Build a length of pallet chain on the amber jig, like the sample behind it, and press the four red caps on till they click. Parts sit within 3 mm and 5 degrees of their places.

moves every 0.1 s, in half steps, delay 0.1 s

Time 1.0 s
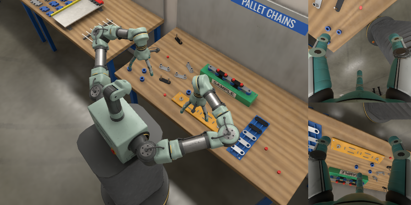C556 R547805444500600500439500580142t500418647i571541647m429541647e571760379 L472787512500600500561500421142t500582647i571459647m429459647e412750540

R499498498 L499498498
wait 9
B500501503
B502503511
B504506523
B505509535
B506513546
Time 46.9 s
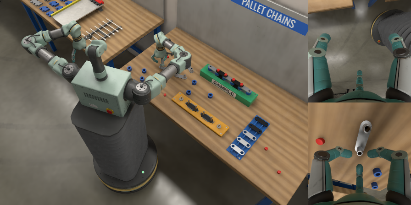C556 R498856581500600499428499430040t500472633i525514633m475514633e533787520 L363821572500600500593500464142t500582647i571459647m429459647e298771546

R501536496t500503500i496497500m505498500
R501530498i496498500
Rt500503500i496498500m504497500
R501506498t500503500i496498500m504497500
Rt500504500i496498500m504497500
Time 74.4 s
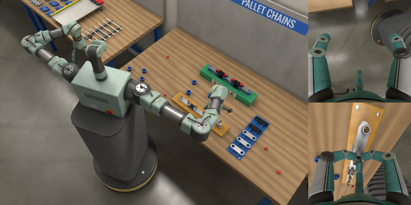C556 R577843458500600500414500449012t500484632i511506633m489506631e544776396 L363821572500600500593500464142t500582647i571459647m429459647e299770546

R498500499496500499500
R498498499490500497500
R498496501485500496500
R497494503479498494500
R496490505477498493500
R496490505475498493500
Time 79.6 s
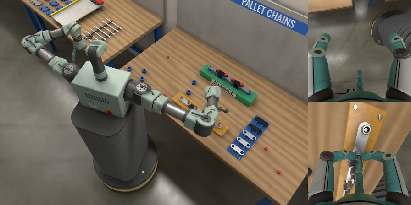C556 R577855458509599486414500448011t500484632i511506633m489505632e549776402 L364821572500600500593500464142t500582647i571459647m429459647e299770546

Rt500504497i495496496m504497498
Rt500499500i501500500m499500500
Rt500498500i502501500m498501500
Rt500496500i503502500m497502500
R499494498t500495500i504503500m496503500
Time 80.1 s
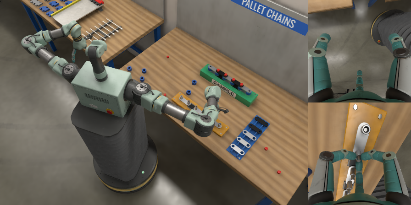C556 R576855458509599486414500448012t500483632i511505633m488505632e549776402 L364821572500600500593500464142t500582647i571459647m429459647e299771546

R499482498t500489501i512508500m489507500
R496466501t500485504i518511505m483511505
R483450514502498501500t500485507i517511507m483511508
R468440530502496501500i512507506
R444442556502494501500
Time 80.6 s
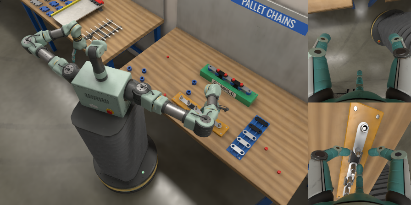C556 R575849459509599487415500448053t500465638i529517638m471517638e549775402 L364821572500600500593500464142t500582647i571459647m429459647e299770546

R426452576501492502500t500498501
R411466591503492503500
R407478596503492503500
R405486597503492503500
R405492595503490503500
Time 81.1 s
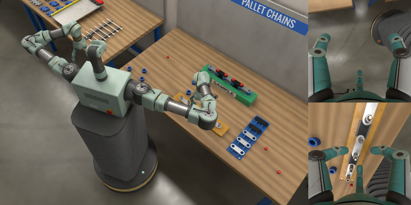C556 R558841476508599489418501443060t500462640i533519639m468519640e554775411 L364821572500600500593500464142t500582647i571459647m429459647e299770546

R405496595503490503500
R405498595503490503500
R405500597503490503500e531512636 Le502500501
R405502597503490503500
R405502597503490503500
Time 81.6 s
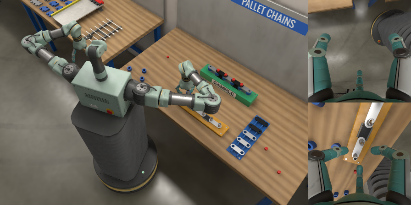C556 R540841496507599491422500438060t500462640i533519639m468519640e563779436 L364821572500600500593500464142t500582647i571459647m429459647e299770546

R405506595503492503500
R405508595505492506500
R405510595505492504500
R405510595505490504500
R405510595503490503500
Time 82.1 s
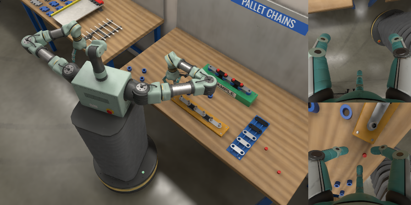C556 R517843519506600494427500432060t500462640i533519639m468519640e562782468 L363821572500600500593500464142t500582647i571459647m429459647e299771546

R407514596503490503500
R407514596503490503500
R408516594503490503500
R408518594503490503500
R408520594505492504500
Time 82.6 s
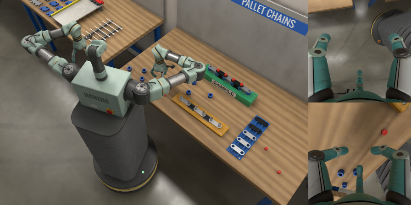C556 R496846541504600496432500427060t500462640i533519639m468519640e551787498 L363821572500600500593500464142t500582647i571459647m429459647e298771546

R408522594505492504500
R408526592505492506500
R411528591503490503500
R419532585503492503500
R429532573503492503500
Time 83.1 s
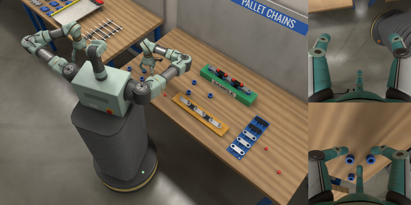C556 R476852561502600498437499422060t500462640i533519639m468519640e533792519 L363821572500600500593500464142t500582647i571459647m429459647e298771546

R449532552
R469526528504496501500
R488516511
hold
hold
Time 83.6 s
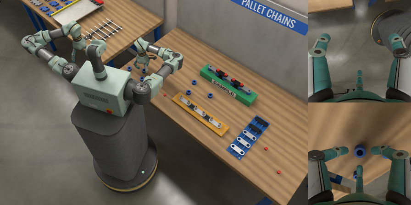C556 R466858571501600499440500420060t500462640i533519639m468519640e521796528 L363821572500600500593500464142t500582647i571459647m429459647e298770546

hold
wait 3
R503498497
hold
hold
hold
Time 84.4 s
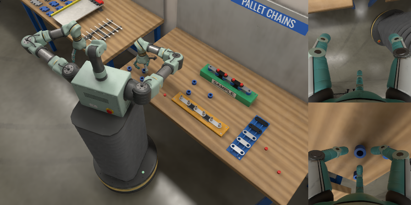C556 R467859571501600500440500420060t500462640i533519639m468519640e521796527 L363821572500600500593500464142t500582647i571459647m429459647e298770546

R503506497499500502500t500502498i496498495m503498495
R503514497t500506494i496498494m504498494
R503528497i496498494m504498494
R503534497i496498497m504498496
R501534496i496497498m504497498
R501526496502500501500t500500498i496497499m504497499
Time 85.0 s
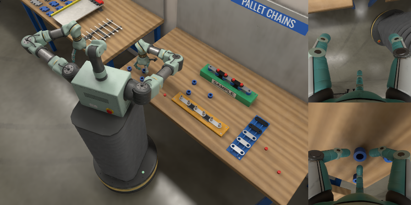C556 R467863571500600499440499420049t500468634i528516633m472516633e521799527 L363821572500600500593500464142t500582647i571459647m429459647e298770546

R501514498t500501499i495497500m504497500
Rt500503499i496498500m504498500
Rt500504500i496498500m504498500
Rt500504500i496498500m504498500
Ri496498500m504498500
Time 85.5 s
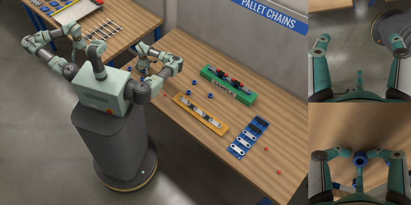C556 R467867571500600500440500420038t500470632i522513632m478513633e521802526 L363821572500600500593500464142t500582647i571459647m429459647e298770546

R501496496t500505500i496498500m504498500
R501486496t500505500i496498500m504498500
R505476491t500505500i498499500m502499500
R521464477t500505497i492495495m508495495
R540460455500502500500t500510493i485491488m515491488
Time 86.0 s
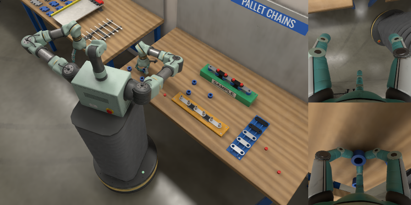C556 R467865570500600500440500420030t500475633i519511633m481511633e522801526 L363821572500600500593500464142t500582647i571459647m429459647e298770546

R561458434500504500500t500515490i479488482m521487482
R576462418i480489484m520488484
R585466410499506502500t500514492i481489485m520489485
R585468408
R585470408498506499500
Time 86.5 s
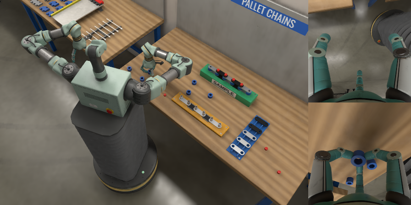C556 R478858559500600500438500421027t500476632i517510632m482510632e537796515 L363821572500600500593500464142t500582647i571459647m429459647e298770546

R583472408498504499500
R586476406498506499500
R586478404
R588480405500506500500
R586480404
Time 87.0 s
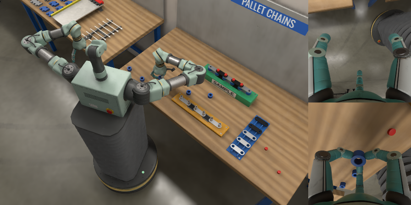C556 R497852539499600500435500424027t500476632i517510632m482510632e553791493 L363821572500600500593500464142t500582647i571459647m429459647e298771546

R586482406498506499500
R586484406498504499500
R586486406498506499500
R586490406
R579494415500504500500
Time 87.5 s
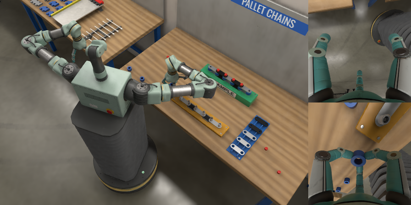C556 R518848517499600500432499427027t500476632i517510632m482510632e563786463 L363821572500600500593500464142t500582647i571459647m429459647e298771546

R568500424500504500500
R549506446
R529510465
R513510483
R504504495
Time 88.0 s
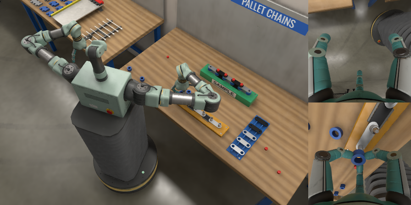C556 R532849502499600500430499428027t500476632i517510631m483511632e563782440 L363820572500600500593500464142t500582647i571459647m429459647e299771546

hold
hold
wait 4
R498498499
hold
hold
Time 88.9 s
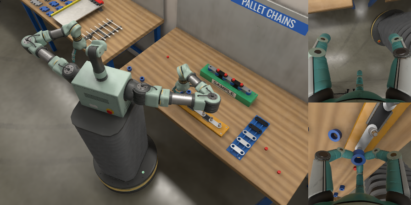C556 R532850502499600500430499428027t500476632i517510631m483511632e563782439 L363821572500600500593500464142t500582647i571459647m429459647e299771546

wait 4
R495500496
R493502494501502498500
R493506494t500515491i480490486m519489486
R497508495
R499510498
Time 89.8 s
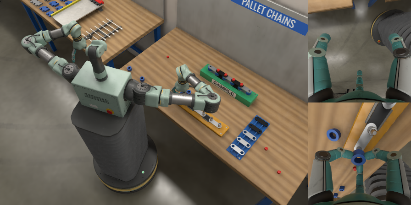C556 R531851502500600500430500429027t500476632i517510632m483511632e563782439 L363821572500600500593500464142t500582647i571459647m429459647e299771546

R499512498
R499516498
R499522498
R499526498
R499526498
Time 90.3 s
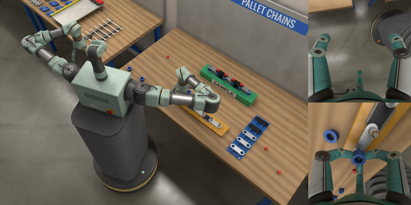C556 R531855501500600500430500429027t500476632i517510632m483511632e563783440 L364821572500600500593500464142t500582647i571459647m429459647e299771546

R498520499
R498514499
R498508499
hold
R499500498
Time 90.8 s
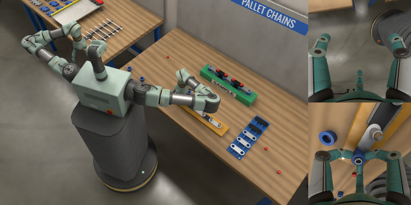C556 R531858502500600500430500429027t500476632i517510632m483511632e563785441 L364821572500600500593500464142t500582647i571459647m429459647e299771546

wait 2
R499498498t500508495i489494494m510494494
Rt500499500i499500500m501500500
Rt500498500i501501500m499501500
Rt500497500i502501500m498501500
R501498498t500497500i503502500m497502500
R501496498t500494500i508505500m492505500
R501484498t500491506i514508508m486508508
R498468499t500492506
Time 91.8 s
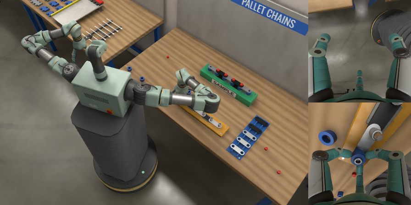C556 R531859501500600500430500429036t500471632i521512632m479513632e563785440 L363821572500600500593500464142t500582647i571459647m429459647e299771546

R490456505i508504506m492504506
R477452516t500498503
R451458540t500498502
R426466560t500500501
R407478577t500500499e500514644
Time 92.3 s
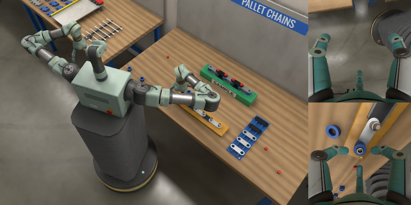C556 R528851504500600500430500429060t500462640i533519639m467519639e563784444 L363820572500600500593500464142t500582647i571459647m429459647e299770546

R399484583t500501499e487520659
R394490586t500499500e475520664
R394494584e462522660
R394498584e448522656
R396500584
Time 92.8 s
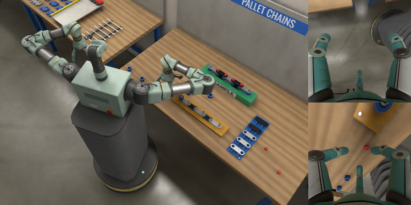C556 R506848522500600500430500429060t500462639i533519639m467519639e560788477 L363821572500600500593500464142t500582647i571459647m429459647e299770546

R394502584
R396504584
R396504584
R396506584
R397506582
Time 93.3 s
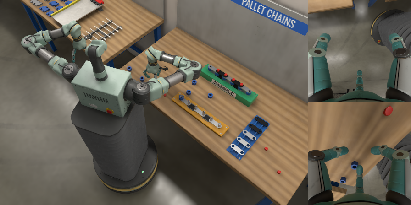C556 R486848539500600499430500429060t500462640i533519639m467519639e544792507 L363821572500600500593500464142t500582647i571459647m429459647e298770546

R397508582
R399510583
R399512583
R399516583
R399518581
